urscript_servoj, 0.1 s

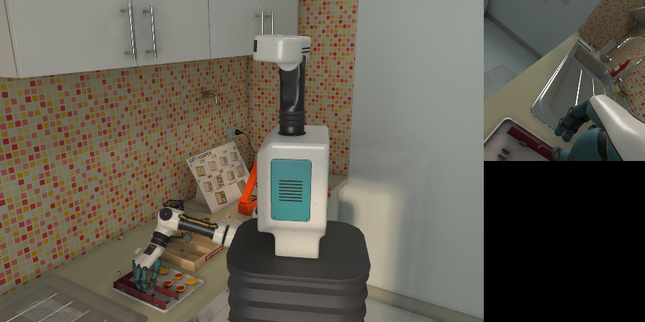R joints 13 5 92 48 -84 -64, 464 -121 62, 7 18 -98, 38 91 19, 12, tips 15 33 125, 24 61 125, 7 61 126, -10 40 66, -21 39 60. Torso joints 451. Base. Camera -67 1010 860, 17 -94 -29, -98 -17 -2
servoj([0.2231, 0.0811, 1.6040, 0.8426, -1.4629, -1.1157])
rq_move(222)
set_thumb([0.015, 0.033, 0.125])
set_index([0.024, 0.061, 0.125])
set_middle([0.007, 0.061, 0.126])
set_ring([-0.010, 0.040, 0.066])
set_little([-0.021, 0.039, 0.060])
set_torso([0.451])
set_base([0.000, 0.000, 0.0000])

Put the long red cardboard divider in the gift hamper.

servoj([0.2223, 0.0777, 1.5484, 0.8446, -1.4250, -1.1579])
rq_move(223)
set_index([0.023, 0.060, 0.125])
set_middle([0.006, 0.060, 0.126])
set_base([0.000, 0.000, 0.0003])
